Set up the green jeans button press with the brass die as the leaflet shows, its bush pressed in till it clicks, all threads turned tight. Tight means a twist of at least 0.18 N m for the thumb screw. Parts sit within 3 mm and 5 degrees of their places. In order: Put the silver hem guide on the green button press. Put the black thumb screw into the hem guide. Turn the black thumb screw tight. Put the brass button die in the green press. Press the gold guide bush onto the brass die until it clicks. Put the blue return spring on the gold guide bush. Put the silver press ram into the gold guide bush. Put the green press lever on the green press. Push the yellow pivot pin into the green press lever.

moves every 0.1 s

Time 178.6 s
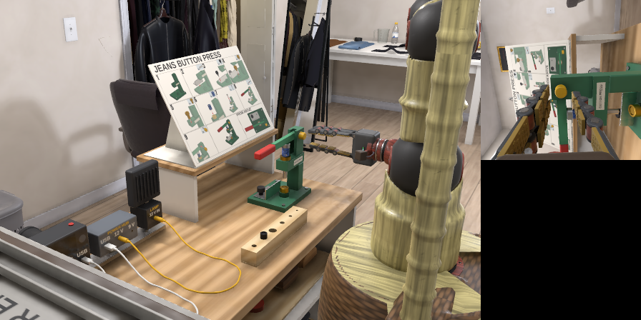C520 R559611600416501555501600499034e602517515

R521498485
R513499490
hold
R501499498
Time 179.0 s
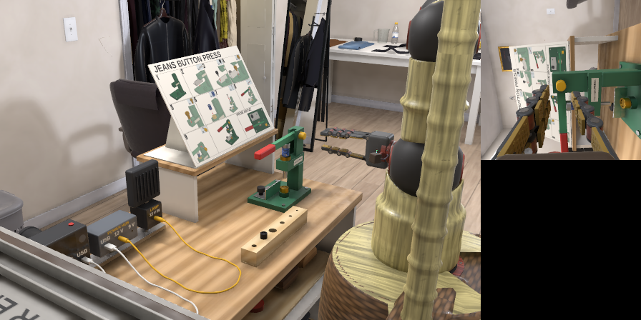C520 R566611596416501555501600499034e606517513

hold
hold
hold
hold
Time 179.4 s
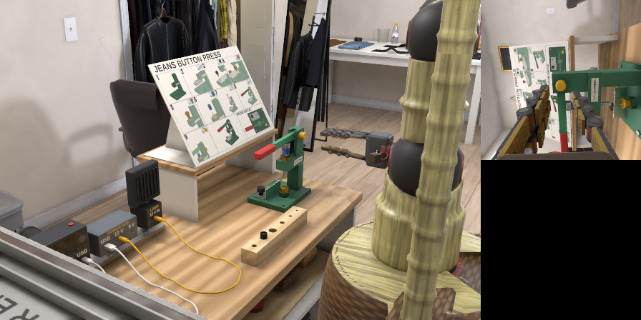C520 R566611596416501555501600499034e606517513

hold
hold
hold
hold
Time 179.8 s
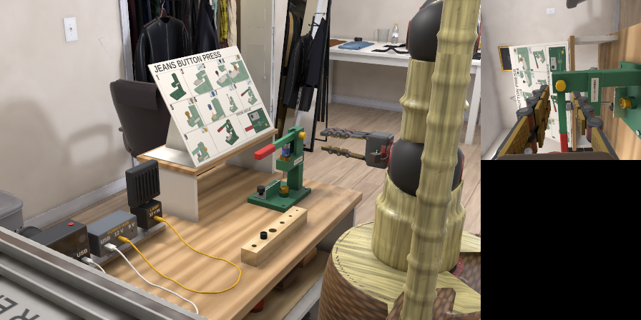C520 R566611596416501555501600499034e606517513

done
